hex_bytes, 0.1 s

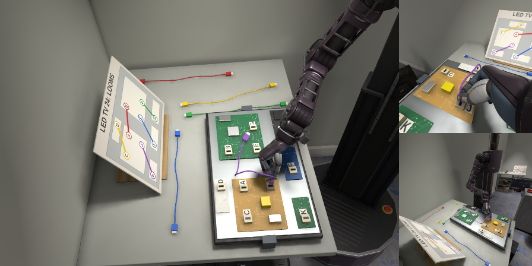R 165 929 566, 8 83 -56, -100 5 -7, 0, tips 13 31 105, 14 43 105, 5 38 53, -9 36 47, -18 35 43. Base. Camera 1040, -5 78 63, 100 6 0

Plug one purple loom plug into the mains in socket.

7FF803804800800800FFF800800800800800800800800800800800800800800800800800800
